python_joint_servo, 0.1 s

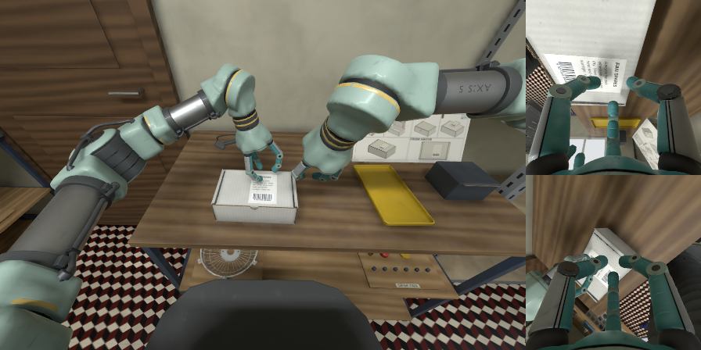R joints 115 35 -92 128 -125 101 61, 457 -106 174, 45 8 -89, -89 0 -45, 20, tips 0 -18 147, 15 9 146, -16 9 147. L joints 88 17 -70 84 -127 115 59, 538 0 108, 0 -27 -96, 86 49 -14, 43, tips 0 30 147, 26 -14 147, -24 -14 147. Torso joints 249. Base. Head 1 42. Camera 110 0 472, 74 1 -67, 1 -100 0
right.servo_j([2.004, 0.619, -1.604, 2.230, -2.174, 1.761, 1.066])
right.gripper.move(0.020)
right.move_thumb(0.000, -0.018, 0.147)
right.move_index(0.015, 0.009, 0.146)
right.move_middle(-0.016, 0.009, 0.147)
left.servo_j([1.532, 0.291, -1.226, 1.462, -2.208, 2.012, 1.035])
left.gripper.move(0.043)
left.move_thumb(0.000, 0.030, 0.147)
left.move_index(0.026, -0.014, 0.147)
left.move_middle(-0.024, -0.014, 0.147)
torso.move(0.249)
base.move(0.000, 0.000, 0.000)
head.move(0.011, 0.726)

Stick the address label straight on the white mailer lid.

right.servo_j([2.034, 0.758, -1.620, 2.099, -2.028, 1.771, 0.786])
right.gripper.move(0.021)
right.move_index(0.016, 0.009, 0.146)
right.move_middle(-0.016, 0.009, 0.146)
left.servo_j([1.623, 0.225, -1.349, 1.422, -2.238, 2.106, 1.021])
left.gripper.move(0.041)
left.move_thumb(0.000, 0.029, 0.147)
left.move_index(0.025, -0.014, 0.147)
